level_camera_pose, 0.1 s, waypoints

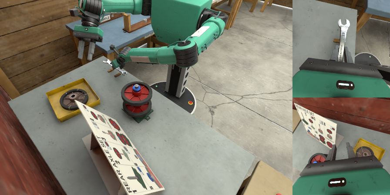R -253 409 614, -16 72 -68, -97 1 24, 33. L -201 703 942, -46 75 47, 71 -1 71, 19. Base. Camera 764, 1 73 68, 100 -2 0
R437602403484572432403501524033 L450676486454575547571499571019 B500500500

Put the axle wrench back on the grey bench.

R437602403484572433403501524033 L448685486453575547571500571000 B500500499
